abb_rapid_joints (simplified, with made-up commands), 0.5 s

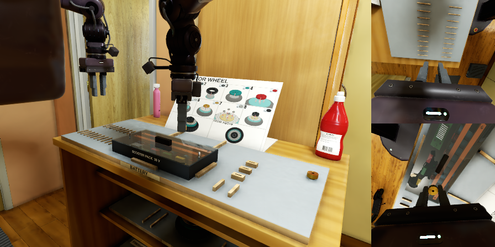R joints 108 23 -112 106 -72 11 48, 439 -64 117, 0 -1 -100, 83 55 0, 23. L joints 125 59 -130 102 -78 15 39, 471 343 156, -1 0 -100, -100 -1 1, 23. Torso joints 803. Base. Camera -24 -410 280, 78 57 -26, 59 -80 3
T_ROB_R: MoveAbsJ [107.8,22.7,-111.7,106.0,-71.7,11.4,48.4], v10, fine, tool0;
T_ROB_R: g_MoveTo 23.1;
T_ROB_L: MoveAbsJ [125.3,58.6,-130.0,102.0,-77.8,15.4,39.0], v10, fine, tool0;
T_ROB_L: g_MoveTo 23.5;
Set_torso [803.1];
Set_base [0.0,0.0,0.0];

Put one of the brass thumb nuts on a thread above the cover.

T_ROB_R: MoveAbsJ [107.9,0.0,-110.6,91.7,-68.8,17.1,50.0], v300, fine, tool0;
T_ROB_R: g_MoveTo 0.0;
T_ROB_L: MoveAbsJ [125.3,58.6,-129.9,102.0,-77.8,15.4,39.2], v10, fine, tool0;
Set_base [-0.1,0.1,0.0];
